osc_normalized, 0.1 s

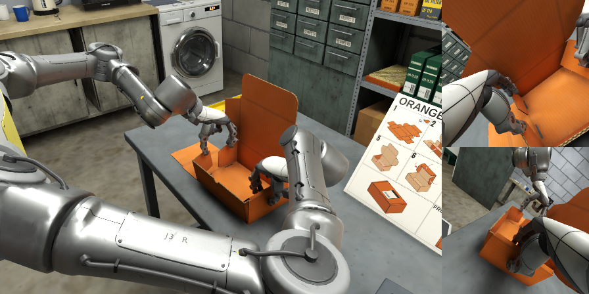R 610 -141 60, -2 22 -97, -8 97 23, 30, tips 15 26 134, 25 73 135, 7 72 135, -11 44 67. L 607 74 92, 4 0 -100, -100 -2 -4, 65, tips 12 -11 134, 26 -90 135, 7 -94 135, -11 -43 71. Base. Camera 155 -675 667, 44 71 -55, 84 -54 -3

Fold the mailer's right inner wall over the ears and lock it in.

[0.000, 0.000, 0.000, 0.000, 0.000, 0.000, 0.46, 0.000, 0.000, 0.000, 0.000, 0.000, 0.000, 0.000, 0.000, 0.000, 0.000, 0.000, 0.000, -0.001, 0.001, -0.005, 0.000, 0.000, 0.000, -0.29, 0.000, 0.000, 0.000, 0.000, 0.000, 0.000, 0.000, 0.000, 0.000, 0.000, 0.000, 0.000, 0.000, 0.000, 0.000]
